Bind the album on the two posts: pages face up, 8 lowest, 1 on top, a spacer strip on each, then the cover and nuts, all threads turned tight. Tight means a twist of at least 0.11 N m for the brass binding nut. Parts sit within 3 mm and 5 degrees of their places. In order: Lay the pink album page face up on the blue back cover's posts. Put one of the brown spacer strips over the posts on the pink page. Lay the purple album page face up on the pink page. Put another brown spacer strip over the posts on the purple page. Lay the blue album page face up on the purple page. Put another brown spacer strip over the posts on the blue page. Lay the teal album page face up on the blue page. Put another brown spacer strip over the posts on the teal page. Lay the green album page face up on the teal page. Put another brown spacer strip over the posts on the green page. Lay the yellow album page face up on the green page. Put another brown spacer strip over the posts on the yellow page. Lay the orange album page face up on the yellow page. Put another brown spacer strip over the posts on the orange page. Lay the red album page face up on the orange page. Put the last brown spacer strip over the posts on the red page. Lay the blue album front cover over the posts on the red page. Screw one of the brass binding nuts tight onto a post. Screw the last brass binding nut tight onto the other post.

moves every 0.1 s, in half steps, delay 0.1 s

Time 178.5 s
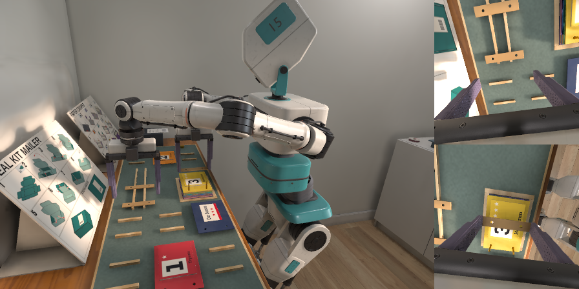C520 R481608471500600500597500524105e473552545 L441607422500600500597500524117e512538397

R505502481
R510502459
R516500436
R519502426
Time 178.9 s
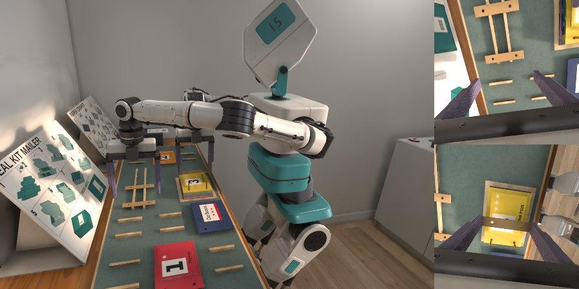C520 R482608466500600500597500524105e474552540 L441607422500600500597500524117e512538397

R517504428
R512504449498500502500
R506504475
R502506490
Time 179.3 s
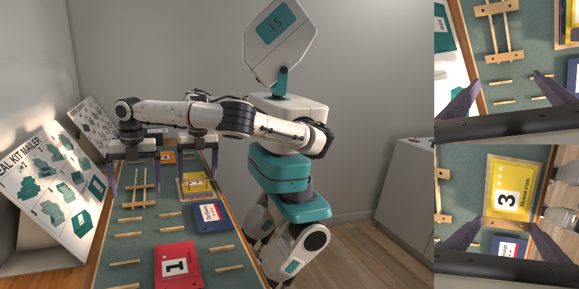C520 R486609451500600500597500524105e477551526 L441607422500600500597500524117e512538397

R501508494
R503508496
R502510498
R500514500
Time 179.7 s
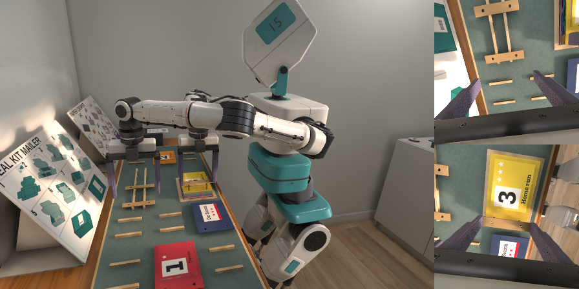C520 R486611450500600500597500524105e478552524 L441607422500600500597500524117e512538397

R500518500
R500520500
R500522500
R500518500
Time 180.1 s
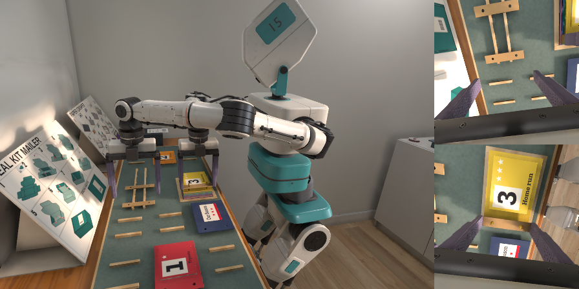C520 R486615450500600500597500524105e477554524 L441607422500600500597500524117e512538397

R500510500500500500510
hold
hold
R500500500
